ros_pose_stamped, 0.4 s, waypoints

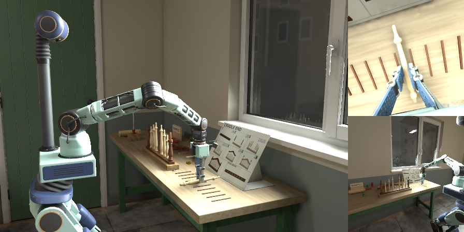R 629 -36 36, 4 0 -100, 1 -100 0, 16. Base. Camera -91 -1441 592, 38 92 -15, 93 -38 0
pose: {position: {x: 0.6288, y: -0.0360, z: 0.0362}, orientation: {x: -1.000, y: -0.007, z: -0.019, w: 0.001}}
gripper: {position: 0.0161}
base: {forward: 0.0000, left: 0.0000, turn_left: 0.000}

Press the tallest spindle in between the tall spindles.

pose: {position: {x: 0.6053, y: 0.0089, z: 0.0865}, orientation: {x: -0.989, y: -0.006, z: -0.146, w: 0.003}}
gripper: {position: 0.0000}
base: {forward: 0.0000, left: -0.0001, turn_left: 0.000}
